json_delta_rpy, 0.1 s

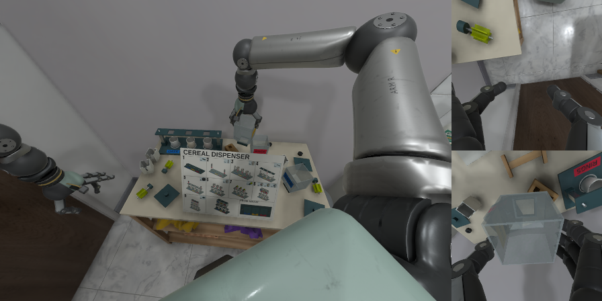R 600 -356 273, 15 -19 -97, 76 65 -1, 83, tips 0 -53 145, 23 48 147, 0 48 147, -23 48 147. L 554 333 175, 0 0 -100, -74 68 0, 60, tips 0 40 145, 23 -103 129, 0 -38 147, -23 -102 129. Base. Head -25 48. Camera 127 -33 711, 60 -28 -75, -42 -91 0

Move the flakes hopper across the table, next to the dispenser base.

{"right": {"position": {"x": 6.6, "y": 23.6, "z": -3.3}, "rotation": {"roll": -0.1, "pitch": 0.1, "yaw": -1.1}, "grip": 0.54}, "left": {"grip": 0.49}}
